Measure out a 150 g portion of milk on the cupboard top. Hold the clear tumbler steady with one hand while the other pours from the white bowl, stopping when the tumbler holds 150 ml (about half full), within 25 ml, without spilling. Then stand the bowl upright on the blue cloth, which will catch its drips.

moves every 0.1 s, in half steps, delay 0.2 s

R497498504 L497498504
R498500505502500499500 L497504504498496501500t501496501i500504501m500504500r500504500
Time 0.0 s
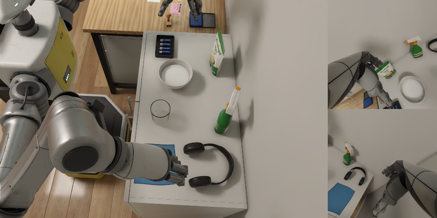C563 R496644281500600500600500496104t509490633i525612635m507613635r489613631e408651256 L514658418500600500400500504104t509510633i525388635m506387635r489387631e475636501

R498506510504500500500 L500510504497492504500t501493501i500507501m500507500r500507500
R497516520509500500500 L503522510495484507500t502490500i500510500m500510500r500510500e502506504
R498528530515500499500 L505536513490476512500t502490500i500510500m500511500r500511500e497502508
R500540543521500498500 L505544518490470515500t502490500i500510500m500511500r500511500e498508510
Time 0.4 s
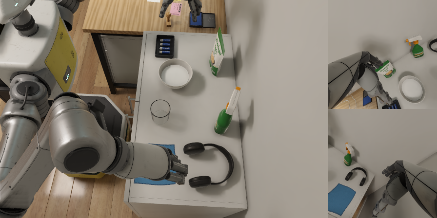C563 R496646283500600503600500496104t509490633i525612635m507613635r489613631e408651256 L514660419498600499400498500095t510505634i525394636m506393635r489392631e475637501

R500552552526500498500 L506546520488468515500t502490500i500510500m500511500r500511500e505518509
R501560558530500498500 L507546519488468515500t502490500i500510500m500511500r500511500
R502560560533500498500 L505548518488468515500t502490500i500510500m500511500r500511500
R500562561533500498500 L505548518488466515500t501497500i500504500m500505500r500505500
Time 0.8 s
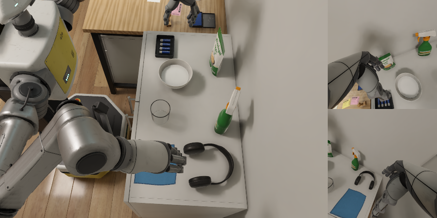C563 R496656293501598519600500496104t509490633i525612635m506613635r489613631e400651255 L515670421488599488403486478069t512492634i525407636m506406635r489406631e475639503

R500562561532500497500 L506548520490466515500t501497500i500504500m500505500r500504500
R500562561532500497500 L505548518490468515500t500497500i500503500r500502500
R500562561532502497500 L505548518488468515500
R502564560533502498500 L506548520488468515500t500496500i500503500
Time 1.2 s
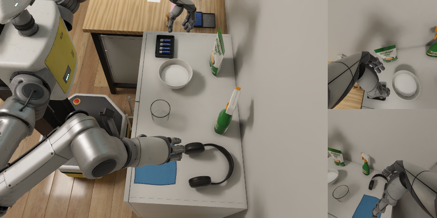C563 R497669307501591541600500496104t509490633i525612635m506613635r489613631e391648256 L516681424482595476414473456055t513485634i525414636m506415635r489414631e476645506

R502564560533500498500 L506548520488468515500t501488499i500508499m500504500
R500564561532500497500 L505548518488468515500t500499500i500500499m500499500
R500566561532500497500 L503548519488468515500i500498500m500499500
R501566563532500497500 L503548519488468515500
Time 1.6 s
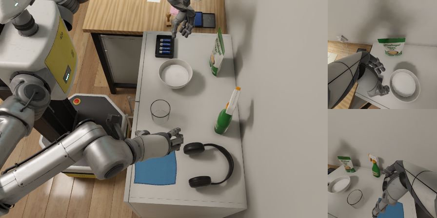C563 R498683321502579562600501496104t509490633i525612635m506613635r489613631e388647256 L518691427478590462431458441042t514477634i525420635m506418635r489415631e477652509

R501566563532502497500 L505548518489468517500
R501562558530502498500 L504546516490470515500
R500556552527500500500 L501542515490472512500
R499550550524500499500 L501540515490472512500
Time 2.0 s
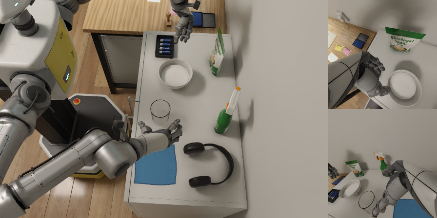C563 R498697334504562578600500495104t509490633i525612635m506613635r489613631e392652255 L519702430479583449453445431049t513481634i525416636m506416635r489415631e477660513

R499544546523500497500 L502540517491472514500
R496540540521500498500 L501540515490472515500
R498530526515500499500 L501532511492478511500
R499516516509500500500 L500520509495486507500
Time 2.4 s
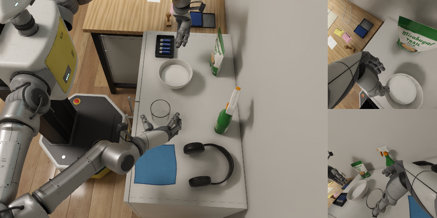C563 R499707345504548588600500496104t509490633i525612635m506613635r489613631e399667251 L520711433483577439475436427049t513481634i525416636m506416635r489415631e476667517

R498506510504500500500 L498508505
R497500504
hold
hold
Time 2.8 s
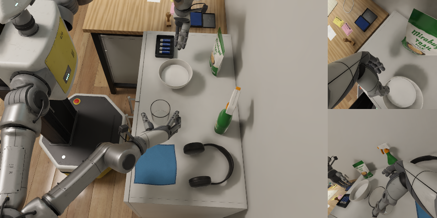C563 R499710348504543590600500496104t509490633i525612635m506613635r489613631e401681250 L520715434485574435484433427049t513481634i525416636m506416635r489415631e475671519

hold
hold
R496498502 L496498502
R495496503
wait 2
R499500503 Li500501500
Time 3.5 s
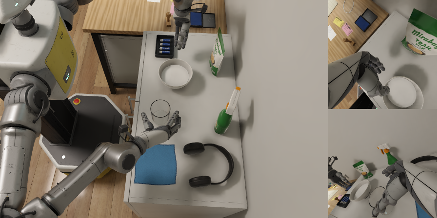C563 R498710348504542590600500496104t509490633i525612635m506613635r489613631e401680250 L520715434485574435484433427049t513481634i525416636m506416635r489415631e475670519

R498510510t501503501i500496501m500496500r500496500 L497504499t501496500i500504500m500504500r500504500
R499522521t501505501i500495501m500495500r500495500 L497512495t501495500i500506500m500505500r500505500
R500538534i500495500m500495500r500495500 L496524488i500506500m500505500r500505500
R501554545t500501500i500501500m500499500r500497500 L495534482499500498500t501496500i500506500m500505500r500505500
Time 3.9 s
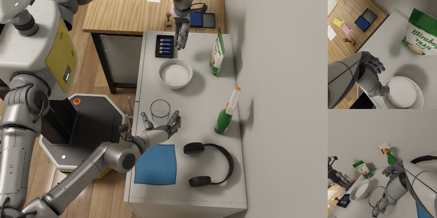C563 R498711349504543590600500496104t509490633i525611635m506612635r489612631e402682250 L520715434485574435484433427048t513481634i525417636m506417635r489416631e475671519

R501564545t500508501i500496500m500498500 L495544478t501497500i500506500m500505500r500505500
R500566538t500500499i500499500 L493548479t501497500i500506500m500505500r500505500
R500552525t500503500i500499500 L492546480t501497500i500506500m500505500r500505500
R498534514t500512501i500495501m500495500 L493538481t501496500i500506500m500505500r500505500
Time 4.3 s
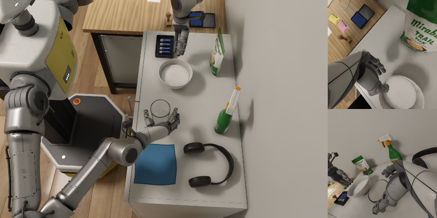C563 R499722357504543590600500496096t510495634i525608636m506608635r489607631e406704252 L520723430486574435484433428035t514475634i525425636m506424635r489423631e477674517

R497516506t500499500i500500499m500499500 L495526487i500506500m500505500r500505500
R496504502m500501500 L496516493t501496500i500506500m500505500r500505500
Ri500504499 L496508497t501496500i500507499m500505500r500505500
Li500507500m500505500r500505500
